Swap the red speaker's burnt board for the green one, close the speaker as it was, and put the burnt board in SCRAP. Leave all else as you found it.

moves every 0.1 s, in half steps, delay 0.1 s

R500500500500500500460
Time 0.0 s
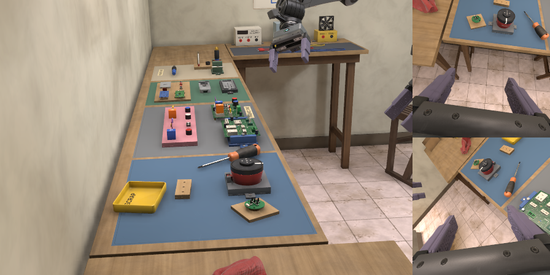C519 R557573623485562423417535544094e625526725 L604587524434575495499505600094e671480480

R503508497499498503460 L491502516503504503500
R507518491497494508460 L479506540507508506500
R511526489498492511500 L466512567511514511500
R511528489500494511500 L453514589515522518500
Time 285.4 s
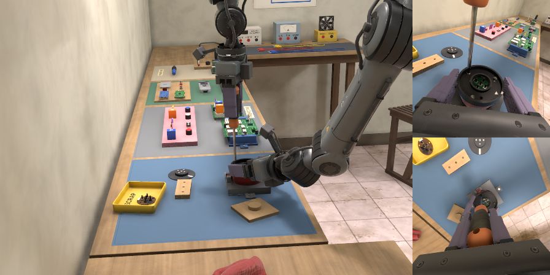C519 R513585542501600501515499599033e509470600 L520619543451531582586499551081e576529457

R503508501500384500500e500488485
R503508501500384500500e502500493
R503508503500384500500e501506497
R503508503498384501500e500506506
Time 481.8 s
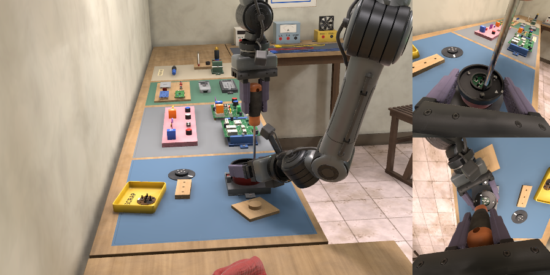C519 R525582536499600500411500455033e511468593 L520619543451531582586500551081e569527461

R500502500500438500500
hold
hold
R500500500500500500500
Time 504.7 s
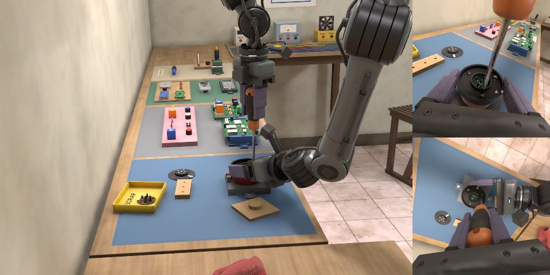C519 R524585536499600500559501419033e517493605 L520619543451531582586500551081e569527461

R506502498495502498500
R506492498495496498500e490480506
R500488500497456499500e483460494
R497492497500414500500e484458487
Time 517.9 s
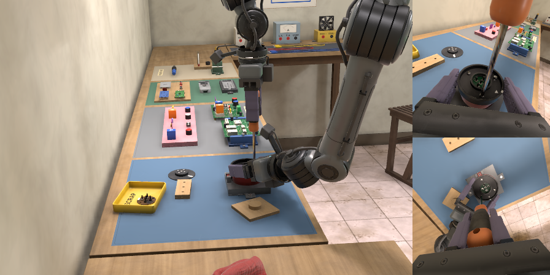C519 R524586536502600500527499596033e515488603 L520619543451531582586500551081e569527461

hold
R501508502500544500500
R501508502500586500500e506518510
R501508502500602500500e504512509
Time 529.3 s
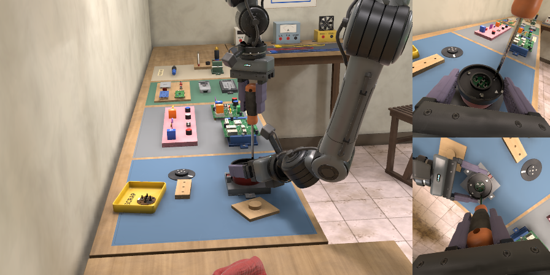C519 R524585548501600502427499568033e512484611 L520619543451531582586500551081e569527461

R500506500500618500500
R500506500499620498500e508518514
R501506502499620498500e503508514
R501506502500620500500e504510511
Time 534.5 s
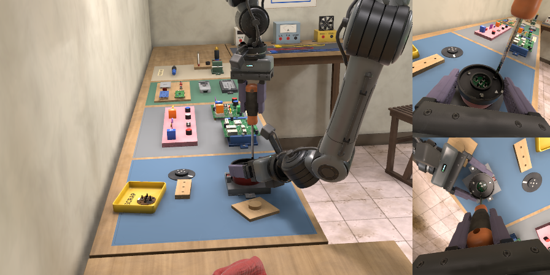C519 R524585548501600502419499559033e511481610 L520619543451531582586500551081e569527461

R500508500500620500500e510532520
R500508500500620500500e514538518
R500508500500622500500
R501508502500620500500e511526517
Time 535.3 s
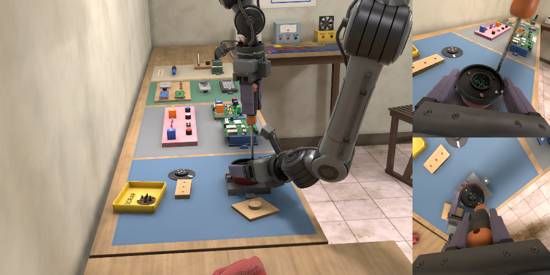C519 R524585548502600499567499574033e515490616 L520619543451531582586500551081e569527461

R500508500499622498500e506512509
R503508501500620500500e506512510
R503508501500620500500e507514508
R503508501498622501500e507512506
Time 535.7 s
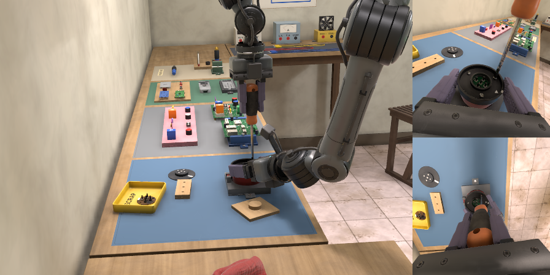C519 R524585548500600498600499494033e516492618 L520619543451531582586500551081e569527461

R502508499498620501500e504508505
R500506500498612501500e503504501
R500498500497572499500e498496501
R500492500498520501500
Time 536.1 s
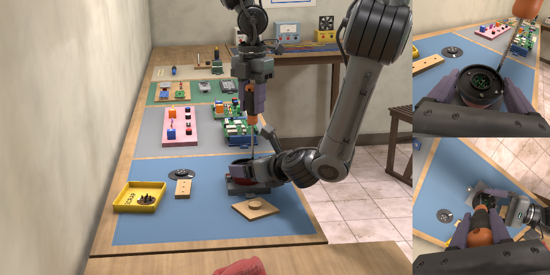C519 R524585548499600498561499421033e516493618 L520619543451531582586500551081e569527461

R502490499500456500500e487474494
R501494497500406500500e483462489
R497496499500386500500
R500498500500382500500
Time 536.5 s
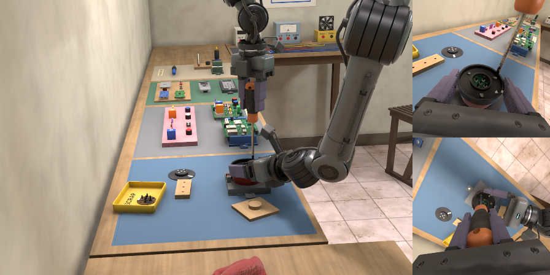C519 R524584548500600497594499466033e513486616 L520619543451531582586500551081e569527461

R502500499500382500500e486464482
R502500499500382500500
R500498500500382500500
R500500500500382500500e490460474
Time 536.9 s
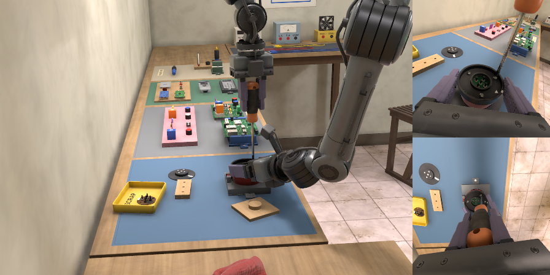C519 R524584548502600498586499552033e510479612 L520619543451531582586500551081e569527461

R500500500500382500500
R501498497500382500500
R502500499500382500500e495458465
R500500500498382501500
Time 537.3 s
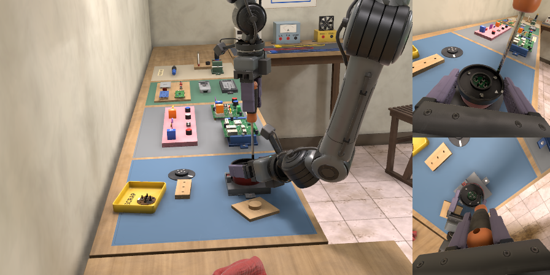C519 R524584548502600500524499597033e509470605 L520619543451531582586500551081e569527461

R500498500498382501500e499480481
R500498500500382500500e500500496
R500500500500384500500e501504497
R500500500500384500500e500498496
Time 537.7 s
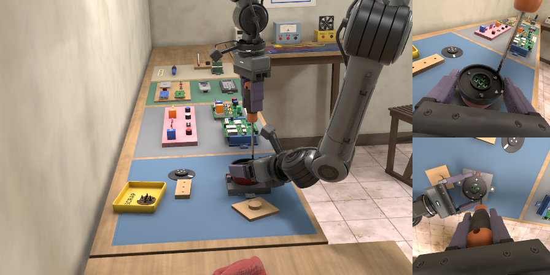C519 R524584548502600502439500580033e509467602 L520619543451531582586500551081e569527461

R500500500500382500500e500498496
R500500500500382500500
R500500500500382500500e500490494
R500500500498382501500
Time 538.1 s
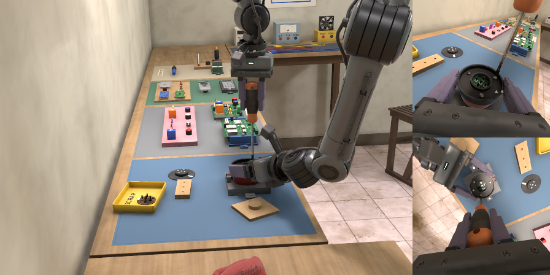C519 R524584548499600502400499492033e509466600 L520619543451531582586500551081e569527461

R501500502500382500500e499476487
R500498500500390500500e500486494
R502500499500432500500
R500500500500476500500
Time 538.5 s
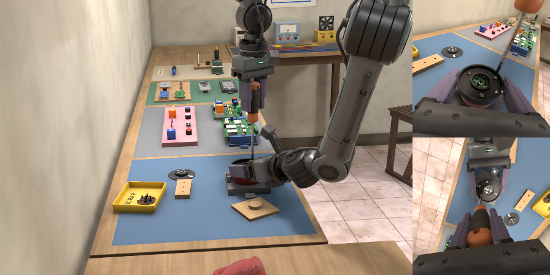C519 R524584548498600501430499429033e509463599 L520619543451531582586500551081e569527461

hold
hold
R500510500e500516506
R500518500500508500500e501534514
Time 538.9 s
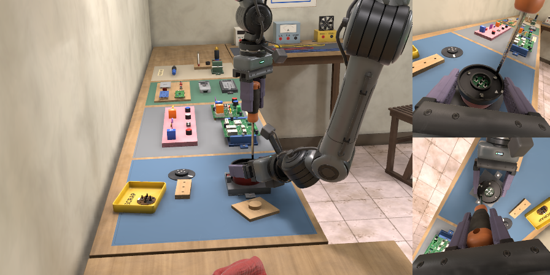C519 R524584548498600501433499426033e509464599 L520619543451531582586500551081e569527461

R501512497500550500500e502548527
R501508497500594500500
R500508500498614501500
R500508500498618501500
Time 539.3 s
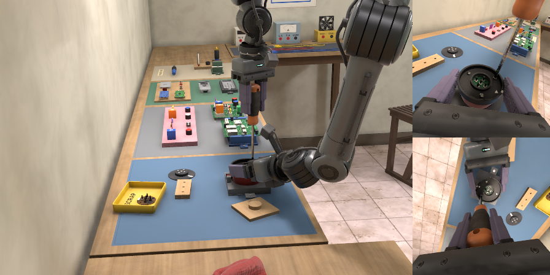C519 R524585548499600502403500474033e510473605 L520619543451531582586500551081e569527461

R500508500498620501500
R500508500500620500500
R500508500500620500500e509534518
R500508500500620500500e508528516
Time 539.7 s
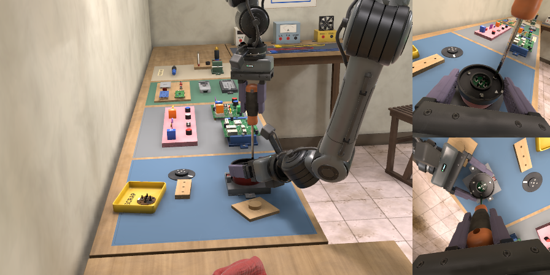C519 R524585548501600502413500550033e511481610 L520619543451531582586500551081e569527461

R500508500500620500500e511532517
R500508500501622502500
R501508502501620502500
R501508502500620500500e512530521
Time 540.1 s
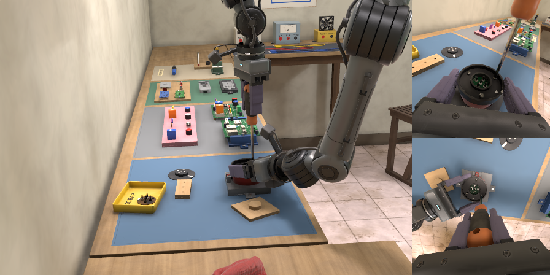C519 R524585548502600501485499599033e514488614 L520619543451531582586500551081e569527461

R501508502500620500500e506514515
R501508502500614500500e503506507
R501508502500588500500e503508507
R503508501500558500500
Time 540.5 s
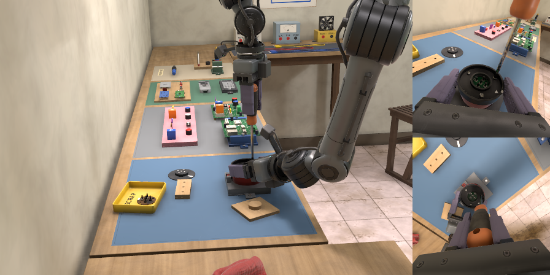C519 R524585548502600499564499577033e514490616 L520619543451531582586500551081e569527461

R502508499500544500500
R502508499500540500500e503506503
R503508501500540500500e497494499
R503508501500540500500e498496501
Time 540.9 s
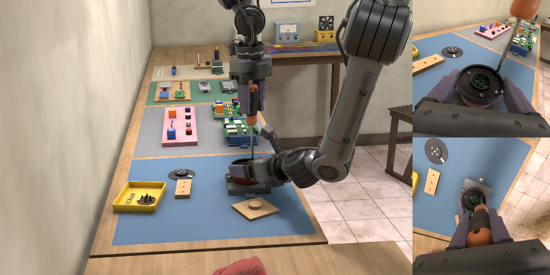C519 R524585548502600499585499552033e515490617 L520619543451531582586500551081e569527461

R503508501500540500500
R502508499500540500500
R502508499499540498500
R501508502499540498500
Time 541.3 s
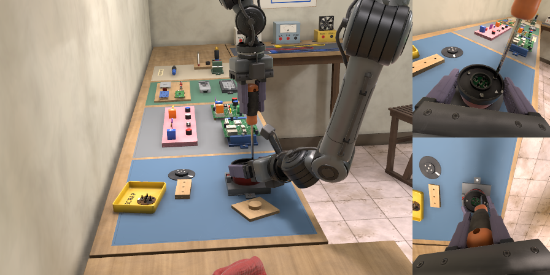C519 R524585548501600498597499525033e515492617 L520619543451531582586500551081e569527461

R503508501500542500500e502502506
R503508501500546500500e497492499
R503508501500572500500e503506503
R503508501500604500500e509518507
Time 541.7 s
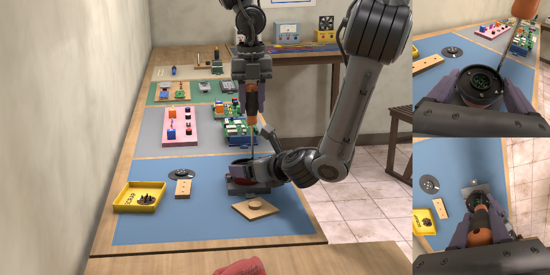C519 R524585548500600498598499481033e516492618 L520619543451531582586500551081e569527462

R503508501498618501500e507512506
R503506501497612499500e507512506
R502498499499570498500
R502492499500518500500e492486497
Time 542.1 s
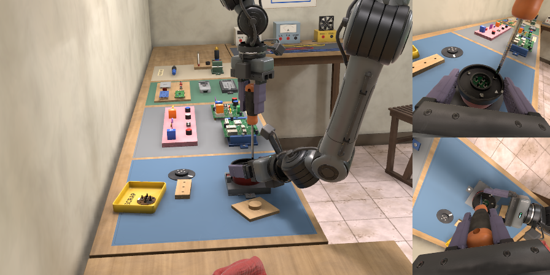C519 R524585548499600498563499422033e517494619 L520619543451531582586500551081e569527461

R501490497500456500500e479460491
R499492498500406500500e479456491
R498496501500386500500e484462491
R500500500500382500500
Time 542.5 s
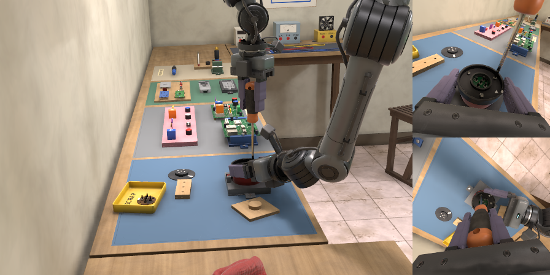C519 R524584548500600498594499465033e513486616 L520619543451531582586500551081e569527461

R499500498500382500500
R501500497500388500500
R500500500500416500500
R500498500500444500500
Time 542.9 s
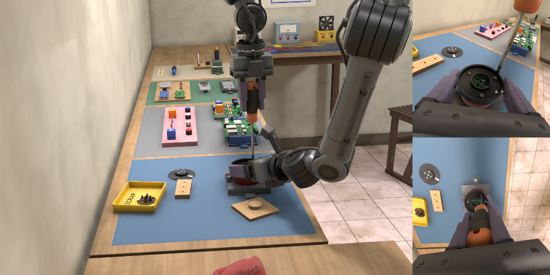C519 R524584548502600498591499542033e511480613 L520619543451531582586500551081e569527461

R500498500500458500500
R500500500500462500500
R502500499500462500500
R501500497500456500500
